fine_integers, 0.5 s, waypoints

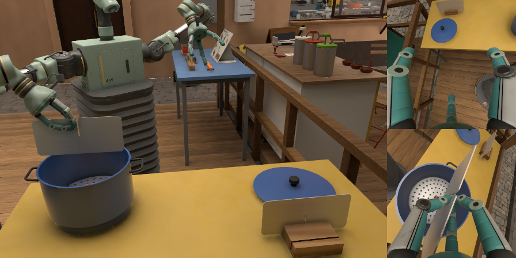R 515 -330 322, 35 57 -74, 88 -48 4, 0, tips 0 -9 146, 5 4 146, -5 4 145. L 354 318 434, 68 -7 -73, 2 -99 12, 142, tips 0 82 147, 71 -41 147, -71 -41 147. Base. Camera 1460 -527 694, -75 52 -41, 58 82 -3
51520,-32972,32199,-22745,-13779,-9055,0,0,-874,14559,530,381,14552,-498,370,14518,35442,31798,43417,28276,1030,10999,14210,0,8199,14658,7109,-4105,14653,-7109,-4103,14653,0,0,0

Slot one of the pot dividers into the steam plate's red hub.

51901,-33106,20239,-22454,-13658,-8908,2302,0,1260,13175,-2007,-1131,12374,1974,-1123,12408,35466,31810,43405,28272,1030,11001,14210,0,8201,14656,7110,-4105,14652,-7111,-4104,14652,-20,-12,-1
